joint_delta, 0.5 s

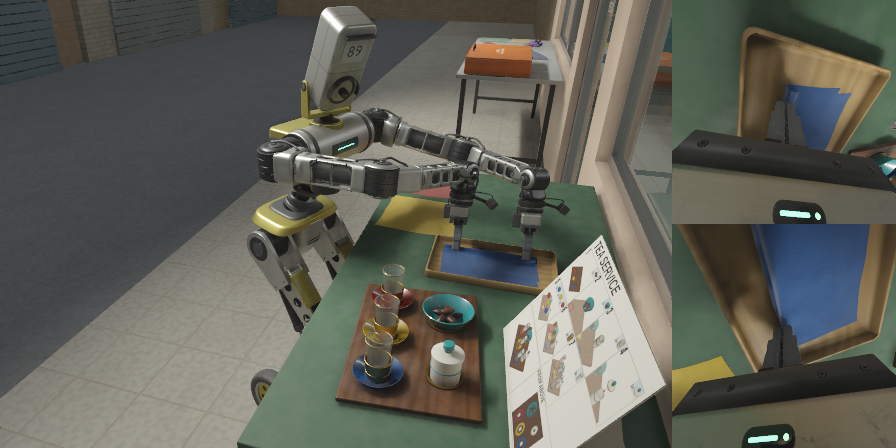R joints 91 -12 -99 65 86 -93 54, 449 82 26, 11 -22 -97, 36 -90 24, 2. L joints 77 22 -69 52 -101 81 49, 623 152 28, 15 -24 -96, 36 -89 28, 2. Torso joints 293. Base. Camera 1018 -1136 755, -57 69 -45, 77 64 0

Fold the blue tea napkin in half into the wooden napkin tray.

R500501501499501499498516 L499499500500499499500516 B500500500
